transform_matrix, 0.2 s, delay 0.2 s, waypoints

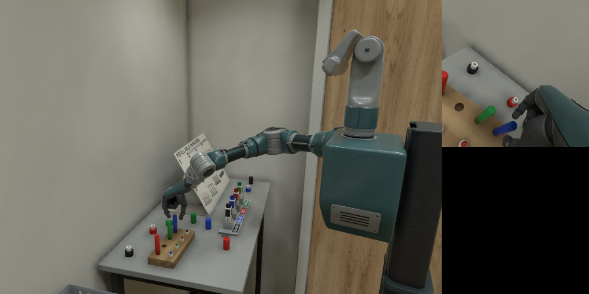R 621 4 92, -1 0 -100, 97 25 -1, 17, tips 15 24 124, 15 69 126, 7 43 74, -10 40 66, -21 39 60. Base. Camera 1 799 617, 46 -85 -26, -88 -48 1
matrix: -0.254 0.967 -0.007 0.621 0.967 0.254 -0.003 0.004 -0.001 -0.007 -1.000 0.092; gripper: 0.017; thumb: 0.015 0.024 0.124; index: 0.015 0.069 0.126; middle: 0.007 0.043 0.074; ring: -0.010 0.040 0.066; little: -0.021 0.039 0.060
base: 0.000 0.000 0.000

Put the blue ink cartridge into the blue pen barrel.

matrix: -0.252 0.968 -0.008 0.622 0.968 0.252 0.005 0.003 0.007 -0.006 -1.000 0.092; gripper: 0.008; thumb: 0.015 0.031 0.124; index: 0.015 0.062 0.126; middle: 0.006 0.043 0.074; ring: -0.010 0.041 0.066
